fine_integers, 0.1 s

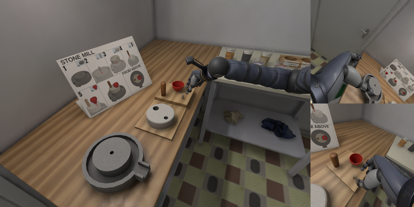R 391 -552 95, 40 1 -92, 3 -100 0, 18, tips 15 24 125, 15 70 126, 6 43 75, -10 40 67, -21 39 59. L 577 99 268, 28 -91 -30, -95 -31 9, 96, tips 15 12 123, 21 -106 124, 4 -106 125, -13 -107 122, -28 -104 102. Base. Camera 422 88 545, 16 -74 -65, -98 -17 -5
39123,-55179,9544,-30698,-408,-6376,1785,1540,2367,12469,1525,6968,12583,624,4334,7455,-971,4007,6658,-2108,3893,5935,57653,9900,26838,17138,-11527,11711,9600,1503,1196,12309,2112,-10566,12424,397,-10619,12530,-1257,-10690,12154,-2815,-10437,10222,0,0,0

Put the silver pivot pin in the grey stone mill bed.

40072,-55089,7326,-30692,-408,-6392,1089,1540,2867,12368,1525,6368,12483,624,4334,7355,-1026,4015,6645,-2078,3893,5932,57686,9887,26816,17137,-11526,11707,9600,1503,1195,12310,2112,-10563,12425,397,-10616,12531,-1257,-10692,12153,-2815,-10435,10223,-13,0,4
